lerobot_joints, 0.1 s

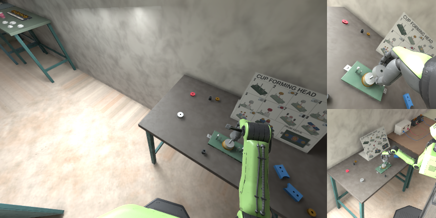R joints 11 11 107 -83 19, 530 -244 134, -1 0 -100, 95 -30 0, 38, tips 15 19 124, 24 72 125, 6 73 125, -10 43 55. Torso joints 803. Base. Camera 123 18 752, 60 15 -78, 25 -97 0
{"j1.pos": 11.0, "j2.pos": 11.5, "j3.pos": 106.8, "j4.pos": -82.8, "j5.pos": 18.8, "grip.pos": 40, "thumb_x.pos": 15.5, "thumb_y.pos": 19.4, "thumb_z.pos": 124.2, "index_x.pos": 23.9, "index_y.pos": 72.4, "index_z.pos": 125.1, "middle_x.pos": 6.0, "middle_y.pos": 73.0, "middle_z.pos": 124.9, "ring_x.pos": -9.9, "ring_y.pos": 42.9, "ring_z.pos": 55.5, "t1.pos": 803.3, "forward.pos": 0.0, "left.pos": 0.0, "turn_left.pos": 0.0}

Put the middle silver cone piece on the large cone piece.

{"j1.pos": 10.2, "j2.pos": 11.2, "j3.pos": 105.7, "j4.pos": -80.7, "j5.pos": 18.7, "grip.pos": 25, "thumb_x.pos": 16.3, "thumb_y.pos": 39.1, "thumb_z.pos": 119.4, "index_x.pos": 22.6, "index_y.pos": 62.3, "index_z.pos": 123.1, "middle_x.pos": 5.9, "middle_y.pos": 62.7, "middle_z.pos": 121.9, "ring_x.pos": -9.9, "ring_y.pos": 43.0, "ring_z.pos": 55.4, "t1.pos": 803.3, "forward.pos": 0.0, "left.pos": 0.0, "turn_left.pos": 0.0}
